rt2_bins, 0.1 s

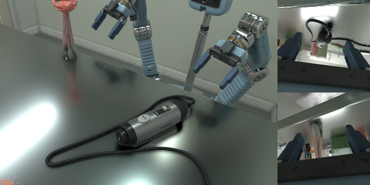R 458 -252 1110, 71 -12 -69, 15 99 -2, 94. L 464 211 1105, 74 -20 -64, 25 97 -1, 94. Camera 1139 360 1506, -68 -41 -61, -58 81 10

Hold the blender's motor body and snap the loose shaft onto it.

0 139 121 135 127 117 126 0 146 127 131 127 119 126 0
